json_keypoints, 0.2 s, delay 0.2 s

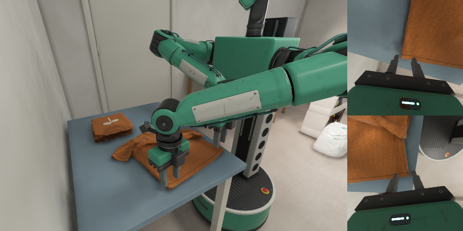R 398 184 44, 0 0 -100, -98 -22 0, 37. L 656 240 40, -1 0 -100, -98 -19 1, 37. Base. Camera 845 564 433, -47 -76 -44, -85 52 0
{"right": {"points": [397.7, 183.9, 164.2, 425.6, 190.8, 44.2, 369.5, 178.2, 44.2]}, "left": {"points": [657.7, 240.2, 160.1, 628.3, 234.8, 40.4, 684.0, 245.5, 39.7]}, "base": [0.0, 0.0, 0.000]}

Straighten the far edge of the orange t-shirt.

{"right": {"points": [397.8, 185.2, 154.3, 425.7, 191.6, 34.3, 369.4, 179.7, 34.4]}, "left": {"points": [658.6, 237.0, 150.8, 629.3, 231.7, 31.1, 685.0, 242.3, 30.4]}}
